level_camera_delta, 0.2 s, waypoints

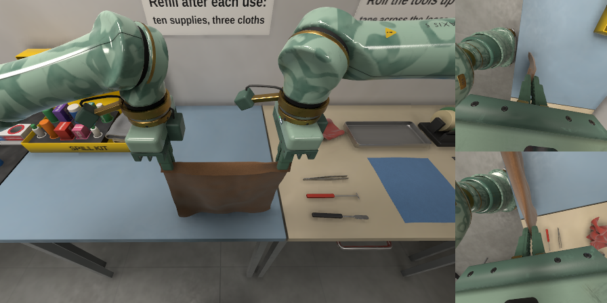R 109 313 248, 0 100 0, -2 0 100, 6. L -118 314 246, -1 100 1, 1 -1 100, 4. Base. Head 0 49. Camera 563, 0 75 66, 100 0 0

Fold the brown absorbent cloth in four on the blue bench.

R500485498500501500502 L498486498499499500496 B500500500
